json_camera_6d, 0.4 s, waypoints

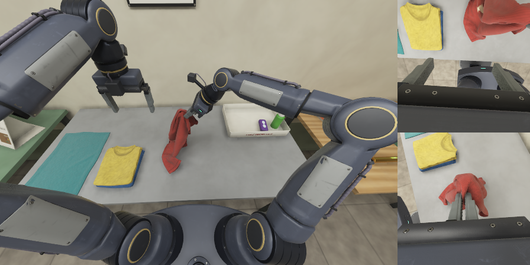R -49 -77 569, -62 39 68, 21 -75 62, 5. L -214 -80 436, 0 64 77, 100 0 0, 110. Base. Head 0 50. Camera 709, 0 -64 -77
{"right": {"position": [-0.049, -0.077, 0.569], "rotation": [-0.758, -0.529, -0.381, 0.212, -0.753, 0.623], "gripper": 0.005}, "left": {"position": [-0.214, -0.080, 0.436], "rotation": [0.001, -0.765, 0.644, 1.000, 0.000, -0.002], "gripper": 0.110}, "base": [0.000, 0.000, 0.000], "head": [0.001, 0.872]}

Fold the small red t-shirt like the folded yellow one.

{"right": {"position": [-0.029, -0.122, 0.514], "rotation": [-0.676, -0.599, -0.428, 0.267, -0.741, 0.616], "gripper": 0.003}, "left": {"position": [-0.215, -0.080, 0.436], "rotation": [0.001, -0.766, 0.643, 1.000, 0.000, -0.001], "gripper": 0.110}, "base": [0.000, 0.000, 0.000], "head": [0.002, 0.870]}
